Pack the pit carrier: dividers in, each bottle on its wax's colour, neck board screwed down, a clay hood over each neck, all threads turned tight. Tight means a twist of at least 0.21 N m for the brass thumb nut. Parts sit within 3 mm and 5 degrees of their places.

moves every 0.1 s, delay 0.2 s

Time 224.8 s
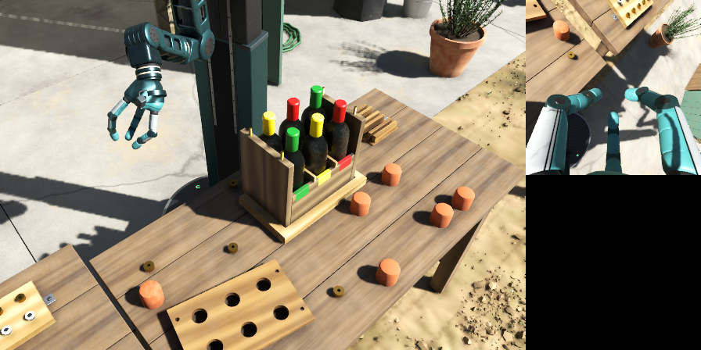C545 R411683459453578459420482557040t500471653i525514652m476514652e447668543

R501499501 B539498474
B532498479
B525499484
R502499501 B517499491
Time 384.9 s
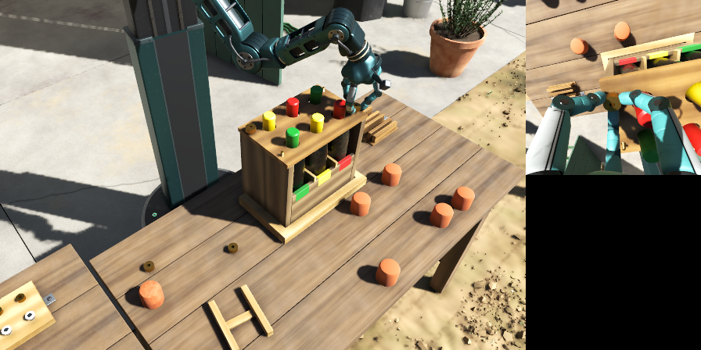C545 R563686499500600500400500501022t500479651i516509650m485509651e494661525

R501495500500496500500m501500499
R501489500500492500500
R501481500500488500500
R500475500500486500500t500499500i500500499m500500499
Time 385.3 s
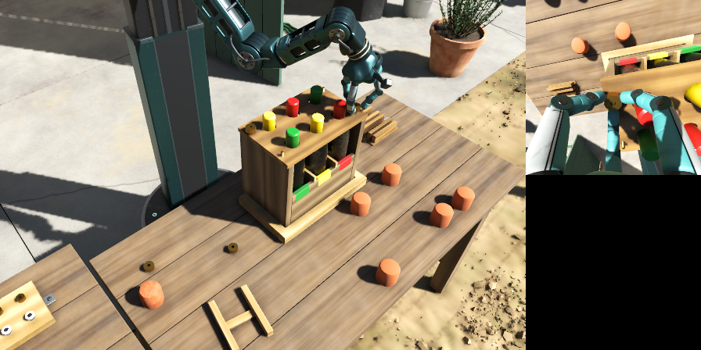C545 R564684499500600500400500496025t500478651i518510651m483510651e495660524

R499471500500487500500t500494501i506504501m492504501
R499471498500490501500t500493501i508504501m491505501
R499479489501497503500t500494501i507504502m492505502
R499491478503504505500
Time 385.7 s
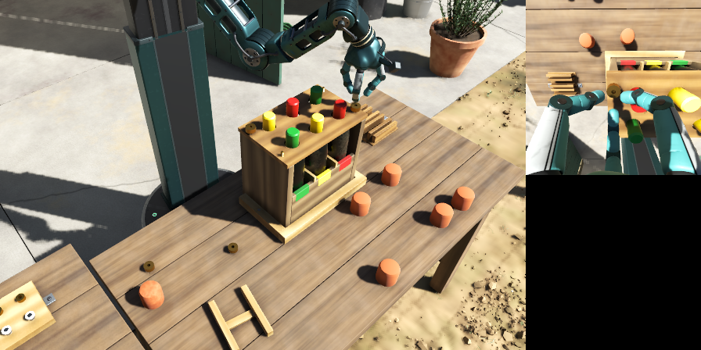C545 R564672499500600499402500478034t500473652i521512651m479512651e500654520

R496502465504510508500i502501501
R493509456504514509500
R488514450504516510500i501501500m499501500
R484517449504516509500
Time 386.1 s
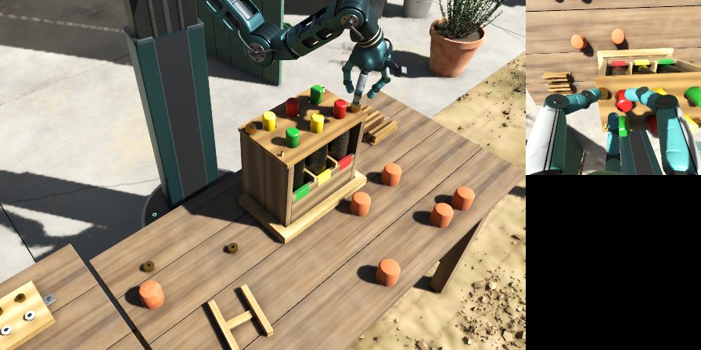C545 R562672486490599505401491490042t500470652i525514652m475515652e503647512

R480519451503516508500
R476521453502517508500
R473523455501517507500
R472524456500516505500
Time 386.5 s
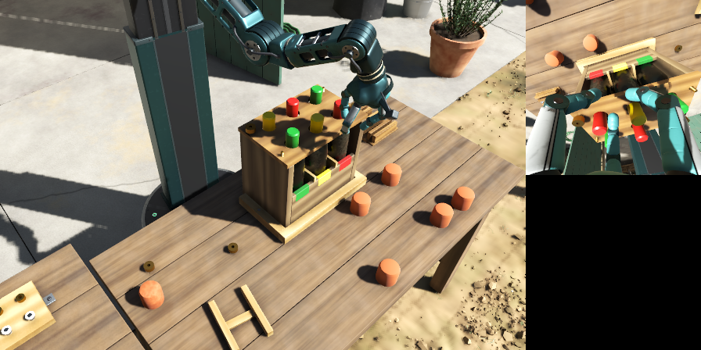C545 R553680465479597515403477513043t500470652i526515652m474515652e501640500

R471526458498516503500
R471527459497516501500
R470530462495515500500
R469531464494515499500
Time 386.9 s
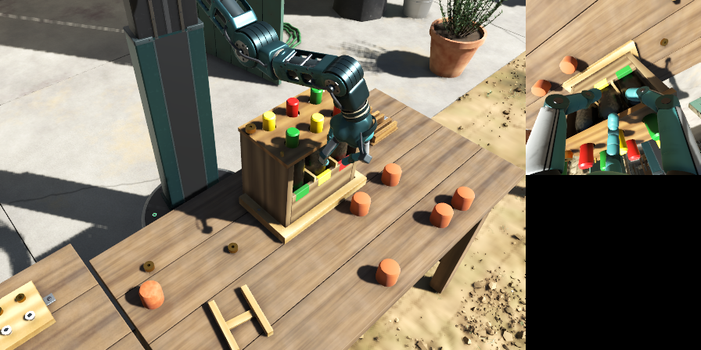C545 R541690447478596519411473535043t500470652i526515652m474515652e495637492

R467533467493514497500
R465533469492512496500
R463533473492511496500
R462533477492510496500
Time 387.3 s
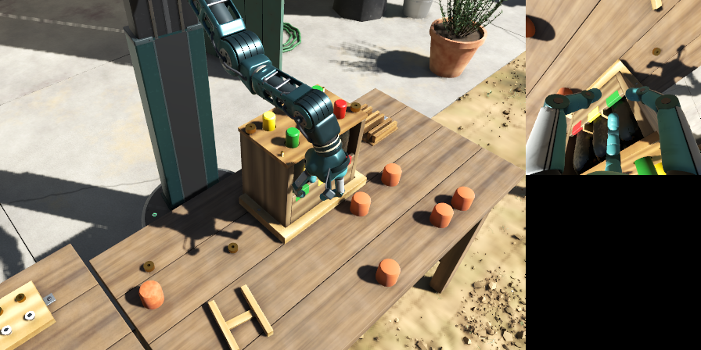C545 R527704433485598514419479555043t500470652i526515652m474515652e485643489

R461531484493508496500
R460530490495507497500
R459529495496506497500
R457529499496506497500
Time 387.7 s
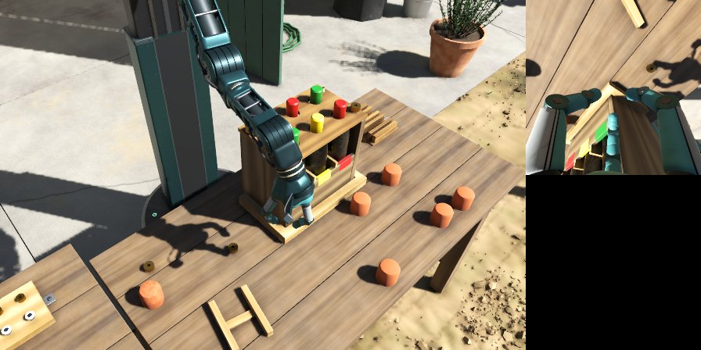C545 R511718425492599507426489567043t500470652i526515652m474515652e474653492

R455530505496505497500
R454531510497505497500
R457531514498504497500
R462529515498504497500
